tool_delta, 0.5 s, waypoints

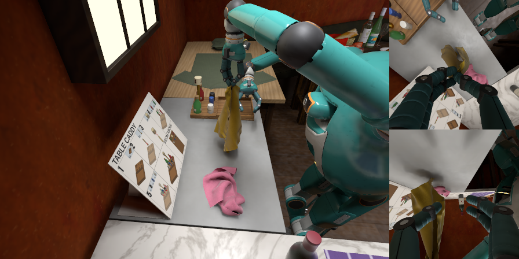R 233 581 904, -9 49 -87, 99 0 -11, 45, tips 0 -32 145, 12 30 147, -12 30 146. L 125 375 774, 0 100 0, 64 0 -77, 0, tips 0 7 145, 12 -3 147, -12 -3 146. Base. Camera 711, -2 61 79, 100 4 0

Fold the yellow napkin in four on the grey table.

R500500500500500500501t500499500i500501500m500501500 L538549539500500500500t500486493i500511494m500510495
